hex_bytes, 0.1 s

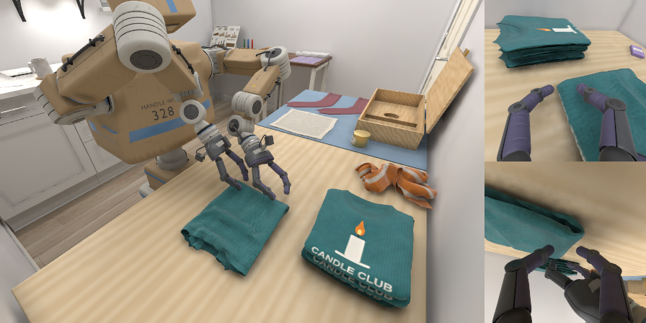R -9 418 504, 55 75 -36, 39 14 91, 35, tips 0 -26 146, 0 26 147. L 94 419 455, 44 47 -77, -80 -19 -57, 36, tips 0 27 146, 0 -26 146. Base. Camera 468, -1 57 82, 100 1 0

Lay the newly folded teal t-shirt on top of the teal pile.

80B8167FE7F37E47D0B7C8008008008008008007F881E810800800800B6C800800800800800800800800800
